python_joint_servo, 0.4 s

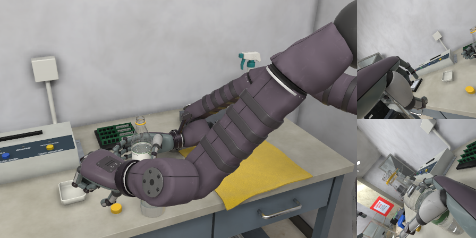R joints 17 70 9 57 88 53 -47, 784 -60 110, 7 100 -1, 100 -7 -2, 114, tips 15 -23 138, 21 106 141, 4 106 141, -13 107 136, -28 109 119. L joints -40 42 -53 116 -30 -43 29, 726 206 202, 53 -13 -84, -81 20 -55, 33, tips 15 -7 140, 15 -77 140, 7 -35 79, -9 -32 70, -22 -32 62. Torso joints 532. Camera 330 684 682, 34 -82 -46, -92 -39 0
right.servo_j([0.305, 1.226, 0.149, 0.987, 1.529, 0.926, -0.820])
right.gripper.move(0.114)
right.move_thumb(0.015, -0.023, 0.138)
right.move_index(0.021, 0.106, 0.141)
right.move_middle(0.004, 0.106, 0.141)
right.move_ring(-0.013, 0.107, 0.136)
right.move_little(-0.028, 0.109, 0.119)
left.servo_j([-0.705, 0.728, -0.920, 2.027, -0.518, -0.754, 0.498])
left.gripper.move(0.033)
left.move_thumb(0.015, -0.007, 0.140)
left.move_index(0.015, -0.077, 0.140)
left.move_middle(0.007, -0.035, 0.079)
left.move_ring(-0.009, -0.032, 0.070)
left.move_little(-0.022, -0.032, 0.062)
torso.move(0.532)

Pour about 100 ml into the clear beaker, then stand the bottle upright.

right.servo_j([0.318, 1.221, 0.139, 0.981, 1.519, 0.945, -0.806])
right.move_thumb(0.015, -0.023, 0.139)
right.move_index(0.021, 0.107, 0.141)
left.gripper.move(0.034)
